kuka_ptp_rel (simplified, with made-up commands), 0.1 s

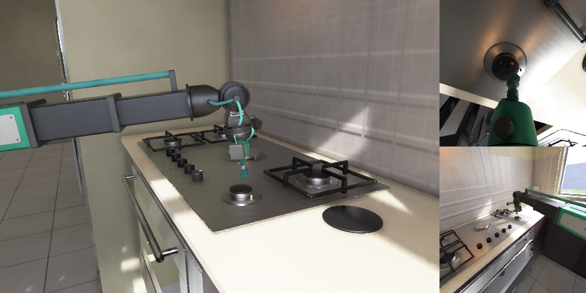R joints 63 95 151 135 0 -88 -66, 405 -700 64, 5 -10 -99, 4 -99 10, 40. Torso joints 592. Camera -312 -927 336, 90 36 -25, 36 -93 -4

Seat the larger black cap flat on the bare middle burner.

PTP_REL {A1 0.85, A2 0.52, A3 2.9, A4 3.1, A5 0.02, A6 3.21, A7 -0.26}
